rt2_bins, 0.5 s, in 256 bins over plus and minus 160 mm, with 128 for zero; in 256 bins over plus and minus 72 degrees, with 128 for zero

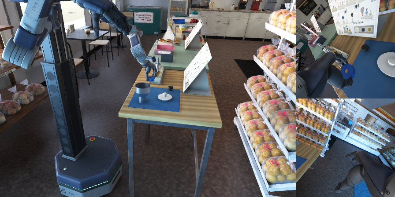R 492 -360 1322, 17 21 -96, 98 8 19, 96, tips 15 -12 123, 21 106 124, 4 106 125, -13 107 122, -28 104 102. L 446 216 917, 0 0 -100, -32 -95 0, 47, tips 15 -15 124, 24 -76 125, 6 -77 125, -10 -41 58, -21 -41 53. Base. Camera 849 -998 1460, -28 83 -48, 94 34 2

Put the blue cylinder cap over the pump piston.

0 128 128 128 128 128 128 0 128 128 128 128 128 128 128 128 128 128 128 128 128 128 128 123 192 178 128 128 165 170 128 128 128 128 128 128 128 128 128 128 126 127 128 127 127 128 128 128
